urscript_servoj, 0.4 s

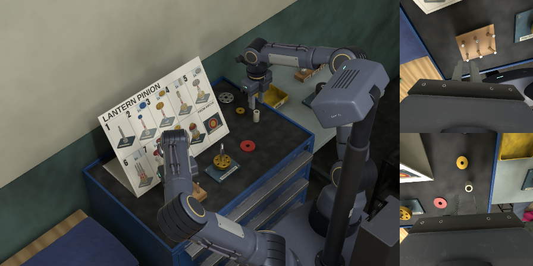R joints 8 28 16 80 -28 78 13, 507 -256 97, -4 0 -100, 0 -100 0, 35. L joints 40 24 65 105 -41 78 16, 407 200 97, 0 -1 -100, -38 -93 1, 16. Torso joints 535. Base. Camera -466 896 1504, 52 -47 -72, -69 -72 -3
servoj([0.1477, 0.4944, 0.2709, 1.4039, -0.4845, 1.3616, 0.2304]) # right
rq_move(174) # right
servoj([0.6992, 0.4229, 1.1377, 1.8311, -0.7104, 1.3632, 0.2812]) # left
rq_move(217) # left
set_torso([0.535])
set_base([0.000, 0.000, 0.0000])

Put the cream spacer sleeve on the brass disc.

servoj([0.1771, 0.4952, 0.2600, 1.4422, -0.4936, 1.2827, 0.2150]) # right
set_base([0.000, 0.000, 0.0001])
